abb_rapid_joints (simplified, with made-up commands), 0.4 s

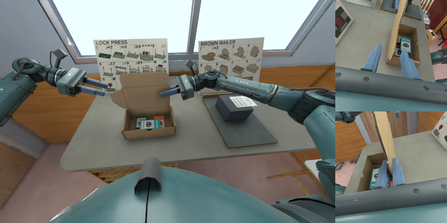R joints 74 45 -82 91 -28 46 -81, 498 -36 147, -1 97 -25, 100 1 0, 7. L joints 58 51 -43 81 -53 82 -67, 512 202 177, 0 -90 -43, -100 0 0, 40. Torso joints 347. Base. Head -7 46. Camera 109 -10 436, 69 -8 -72, -12 -99 0
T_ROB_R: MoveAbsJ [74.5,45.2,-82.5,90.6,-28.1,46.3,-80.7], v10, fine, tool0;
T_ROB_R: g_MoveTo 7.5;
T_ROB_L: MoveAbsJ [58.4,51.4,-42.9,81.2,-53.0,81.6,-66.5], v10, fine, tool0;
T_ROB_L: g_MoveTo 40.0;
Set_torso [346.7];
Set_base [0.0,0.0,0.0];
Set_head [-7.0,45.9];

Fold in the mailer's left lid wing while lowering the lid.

T_ROB_R: MoveAbsJ [74.4,45.2,-82.4,90.8,-28.0,46.3,-80.8], v10, fine, tool0;
T_ROB_R: g_MoveTo 0.0;
T_ROB_L: MoveAbsJ [54.4,43.8,-40.6,67.8,-47.7,82.6,-78.0], v150, fine, tool0;
T_ROB_L: g_MoveTo 40.5;
Set_base [-0.1,0.1,0.0];
